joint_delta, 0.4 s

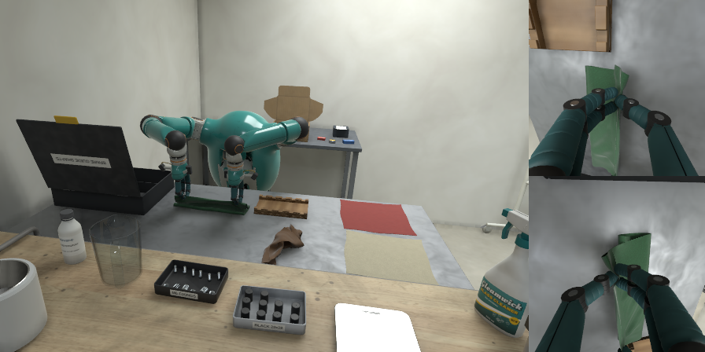R joints 126 47 -85 68 -68 97 48, 575 -103 66, -18 0 -98, -98 -1 18, 0, tips 0 -8 146, 12 4 146, -12 5 148. L joints 133 48 -99 72 -59 89 48, 567 109 61, -17 0 -99, 99 1 -17, 0, tips 0 6 146, 12 -7 147, -12 -6 147. Torso joints 370. Base. Camera 1723 395 621, -92 -15 -36, -17 99 3

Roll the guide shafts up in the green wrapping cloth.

R485466493435494507464500t500508497i500495498m500492497 L479473499447501510472501t500492496i500507497m500506498 B500500500
